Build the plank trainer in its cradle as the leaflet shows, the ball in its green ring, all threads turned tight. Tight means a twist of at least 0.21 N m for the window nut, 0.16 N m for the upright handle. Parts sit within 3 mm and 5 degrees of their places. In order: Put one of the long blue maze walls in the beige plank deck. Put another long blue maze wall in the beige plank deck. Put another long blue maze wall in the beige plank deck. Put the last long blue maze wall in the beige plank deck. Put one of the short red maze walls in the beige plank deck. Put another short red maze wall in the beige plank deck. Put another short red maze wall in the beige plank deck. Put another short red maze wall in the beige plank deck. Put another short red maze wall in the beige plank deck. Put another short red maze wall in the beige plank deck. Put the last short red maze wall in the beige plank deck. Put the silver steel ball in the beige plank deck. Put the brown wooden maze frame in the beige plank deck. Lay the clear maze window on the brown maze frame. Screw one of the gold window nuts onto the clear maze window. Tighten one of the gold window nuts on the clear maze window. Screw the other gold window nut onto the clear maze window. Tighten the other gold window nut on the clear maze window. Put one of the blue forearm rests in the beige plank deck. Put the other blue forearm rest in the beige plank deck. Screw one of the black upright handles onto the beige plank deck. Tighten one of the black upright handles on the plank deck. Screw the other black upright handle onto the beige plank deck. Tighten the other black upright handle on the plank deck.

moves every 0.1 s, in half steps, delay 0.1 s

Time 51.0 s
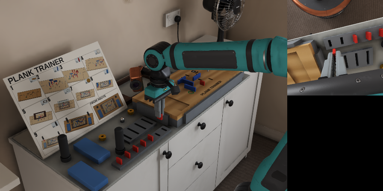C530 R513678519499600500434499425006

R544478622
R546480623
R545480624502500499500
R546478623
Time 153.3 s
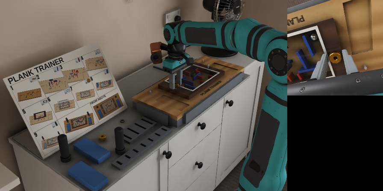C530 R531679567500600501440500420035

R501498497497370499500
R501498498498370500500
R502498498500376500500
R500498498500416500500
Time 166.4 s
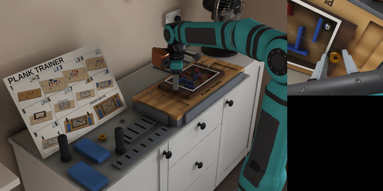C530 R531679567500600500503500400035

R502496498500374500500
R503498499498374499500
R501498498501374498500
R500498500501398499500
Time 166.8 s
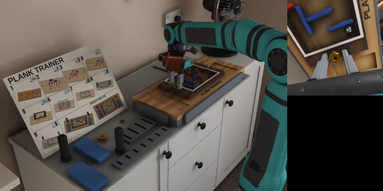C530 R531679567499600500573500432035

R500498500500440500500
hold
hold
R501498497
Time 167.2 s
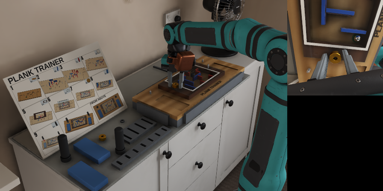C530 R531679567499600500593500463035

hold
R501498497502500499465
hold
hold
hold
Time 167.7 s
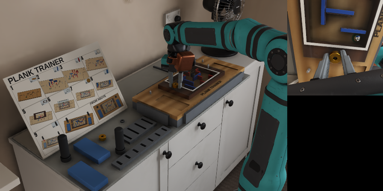C530 R531679567500600500593500463027

R501498497500524500500
R501498497500564500500
R501498497500600500500
R501498497500616500500
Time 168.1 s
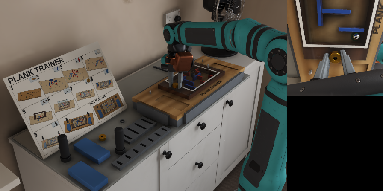C530 R531679567500600500586500449027

R500498497500618500500
R501498498499618502500
R501498498499620502500
R501498498499620502500
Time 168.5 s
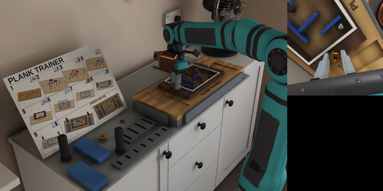C530 R531679567500600500530500405027

R500498498500620500500
R500498498500620500500
R500498500500620500500
R500498500500620500500
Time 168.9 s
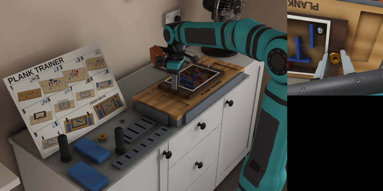C530 R531679567500600500448500415027

R500498500501620502500
R500498500503620500500
R500498500503610499500
R500498500503592499500
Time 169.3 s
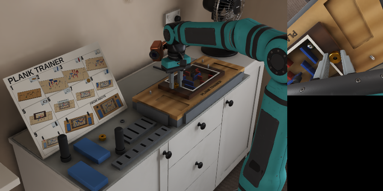C530 R531679567500600499407500464027

R500498500502576500500
R500498500502568500500
R502498500500566500500
R502498500500566500500
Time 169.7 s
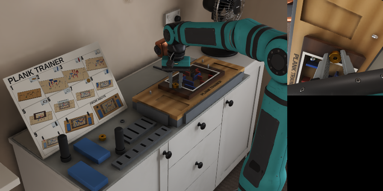C530 R531680567500600500401500517027

R502498499500566500500
R501498497502566499500
R501498497502566499500
R501498497500568500500
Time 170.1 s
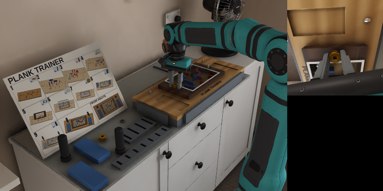C530 R531680567500600500417500555026

R500498497500560500500
R501498499500498500500
hold
hold
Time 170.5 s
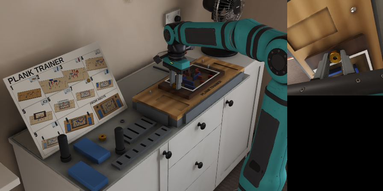C530 R531680567500600500437500578026

hold
hold
R500498497500510500500
R500498497500520500500
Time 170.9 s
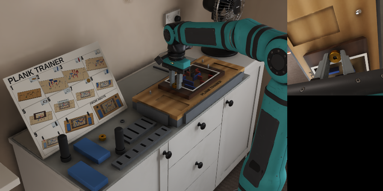C530 R531680567500600500430500571026

R500498497500520500500
hold
hold
hold
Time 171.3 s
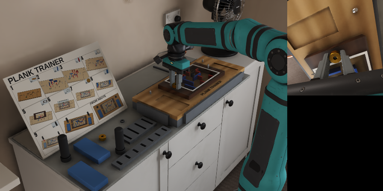C530 R531680567500600500436500577026

R501498498500504500510
R501498498500504500509
hold
hold
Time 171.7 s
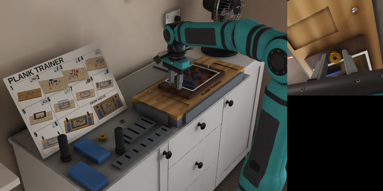C530 R531680567500600500437500578035

R500482497
R498456496500498500500
R479442481502492501500
R453452457500480500500
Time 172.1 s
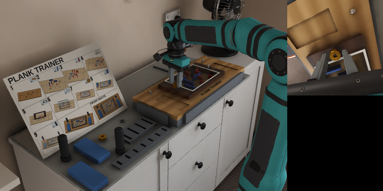C530 R530675567500600500437500578035

R426478433500470500500
R412504421500466500500
R408520419500464500500
R408526418498464501500
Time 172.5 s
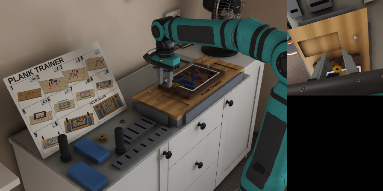C530 R517672555500600501424500565035

R406526418498464501505
R407528417498464501500
R407528415498464501500
R407528416498464501500
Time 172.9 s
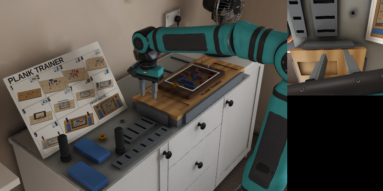C530 R498678539501600501410500544040

R407526418499464503500
R406526417499464503500
R406526417499462502500
R406526417498462500500
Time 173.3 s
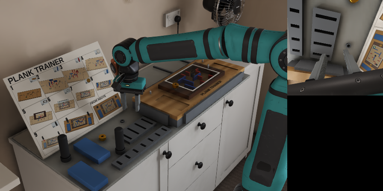C530 R483682526500600501403500526040

R408526417498464502500
R408526418498464502500
R417528427498468502500
R433530441498474500500
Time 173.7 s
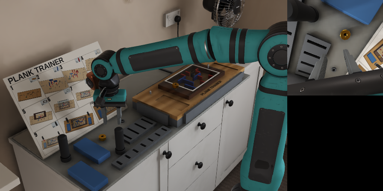C530 R465687510500600501400500500040

R457526462500484502500
R481514481500492502500
hold
R502498498
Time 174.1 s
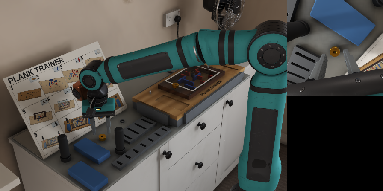C530 R459691505500600501400500493040

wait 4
R502496500
hold
hold
hold
R504512500
R504528500
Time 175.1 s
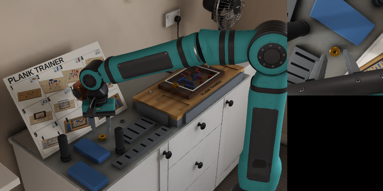C530 R459691505500600501400500493040

R504538500
R504534500498500500500
R504522500
hold
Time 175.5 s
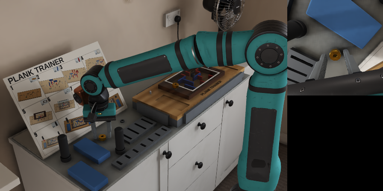C530 R459697506500600500400500493040

hold
R502496498500500500460
hold
hold
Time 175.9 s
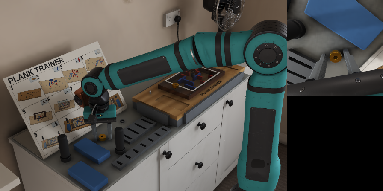C530 R459698506500600500400500493027

R502498500
R502494500
R502468500
R504438500
R512404509502496500500
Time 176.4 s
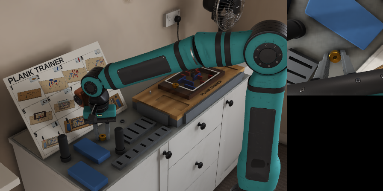C530 R459695506500600500400500493027

R525392519500490500500
R547402543500478500500
R568428563500468500500
R585458581500462500500
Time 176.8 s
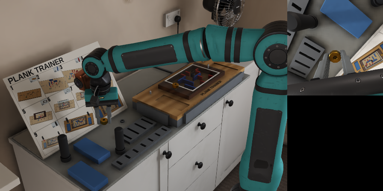C530 R465678511500600500401500484027

R591476586500460500500
R594488589500458498500
R596492589502456499500
R596494590503456499500
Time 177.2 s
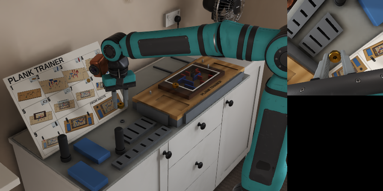C530 R478674524500600499407499463027

R596492591502456501500
R597492590503456499500
R597494590501456498500
R595494590501456498500
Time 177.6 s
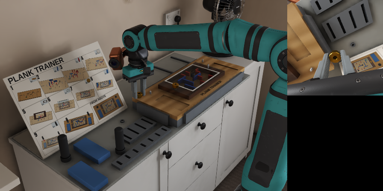C530 R497673543499600500423499436027

R595494589501456499500
R596492590501456499500
R595492590502456499500
R596492591502458499500
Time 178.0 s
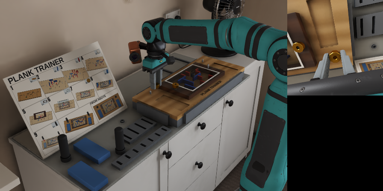C530 R514672559499600499443499418027

R594494590502458499500
R596494590501456497500
R595492590501456497500
R595492592501456497500
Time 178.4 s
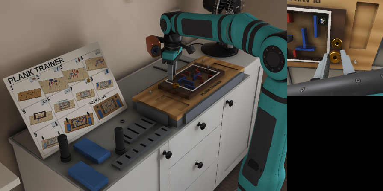C530 R531671575499600499467499406027

R596494591501456498500
R594494591502456498500
R595494590502456498500
R594492590502458498500
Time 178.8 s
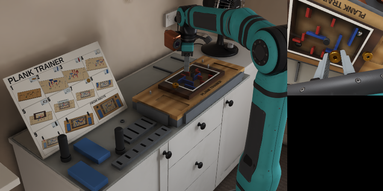C530 R546670590499600499491499400027

R596494590502458498500
R594494591500456498500
R589498586500458498500
R568518565500468498500
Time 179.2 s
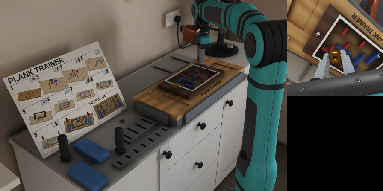C530 R565668608500600500521500402027

R541536539501482498500
R516534516
hold
R500502500502498501500
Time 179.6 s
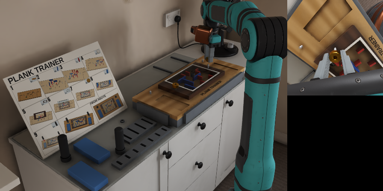C530 R573673615500600499532499405027

hold
hold
R499498497
R499502497
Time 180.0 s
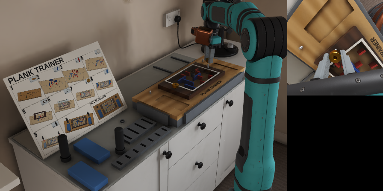C530 R573674615500600500533500406027

R499506496
R499510496
R499512496
R499512497
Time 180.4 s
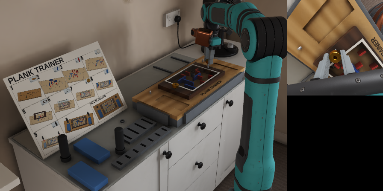C530 R573675615500600500533500406027

R499512497
R501510498
R501508498
hold
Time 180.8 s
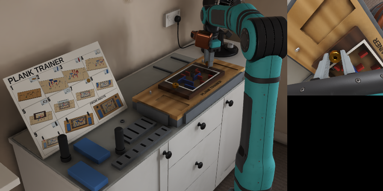C530 R572678615500600500533500406027

hold
R500500500500544500500
R500500500500588500500
R500500500500620500500
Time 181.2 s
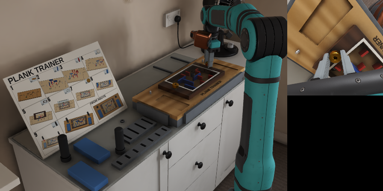C530 R573678615500600500510500401026

R500500500502624500500
R500500500502626500500
R500500500502626499500
R500500500502626499500
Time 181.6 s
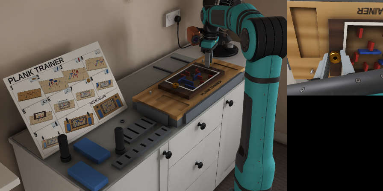C530 R573678615500600500438500422026

R500500500502626499500
R500500500501626498500
R500500500501626498500
R502500501501626498500
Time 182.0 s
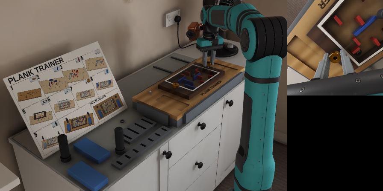C530 R572678615500600500402500479026

R502500500502626498500
R502500502502626498500
R503500501502626499500
R503500501502626499500
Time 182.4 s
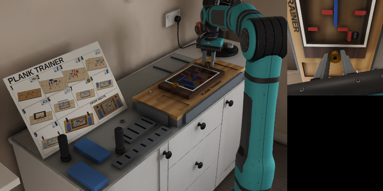C530 R572678615499600499416500554026

R503500500502626499500
R503500500500626497500
R503500499499626497500
R502500499501626498500
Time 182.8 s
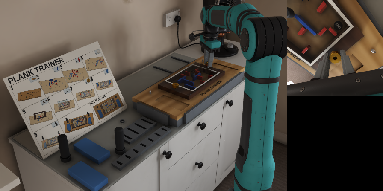C530 R572678615499600500479500598026

R502500498500626498500
R502500500500624498500
R502500499499624498500
R503500498499626498500
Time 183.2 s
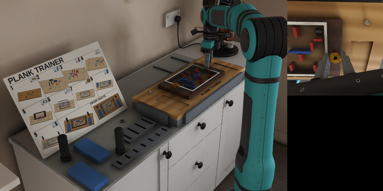C530 R572678615499600501554500584026

R503500497499620498510
R503500497498582499509
R501500498498540499500
hold
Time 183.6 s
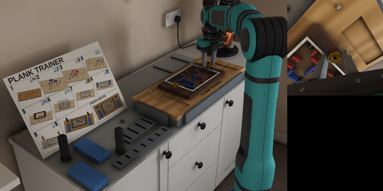C530 R573679615500600500594500535035

R499498497500494500500
R501496498500454500500
R501496498500412500500
R501496498500380500500
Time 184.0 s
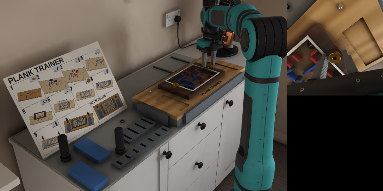C530 R573679615500600500588500548035

R499498497500370500500
R499496496500368500500
R498498497500370500500
R499498498501370502500
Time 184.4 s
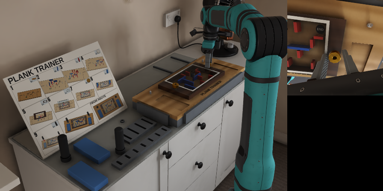C530 R573679615500600499526501597035

R500498498502370502500
R500496498502370500500
R499496498502370500500
R499496497500368500500
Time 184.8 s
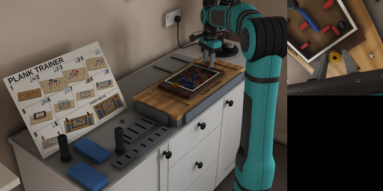C530 R573679615500600500447500585035

R501498498500368500500
R500498497500370500500
R499498498501370502500
R499496498501370502500
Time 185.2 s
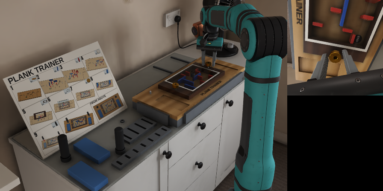C530 R573679615501600500402501519035

R500496498500370502500
R500496498500370500500
R499498497500370500500
R499498497500368500500
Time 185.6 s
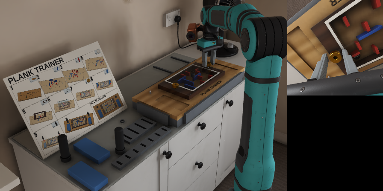C530 R573678615500600501419500441035

R500498497499368501500
R500496500497370500500
R500498500499370498500
R500498498500370500500
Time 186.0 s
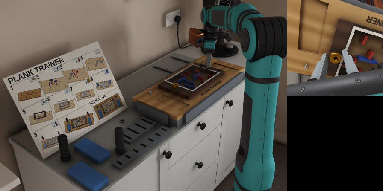C530 R573678615500600500499500400035

R500496496500370500500
R500496498500370500500
R498498499500370500500
R498498499500368500500
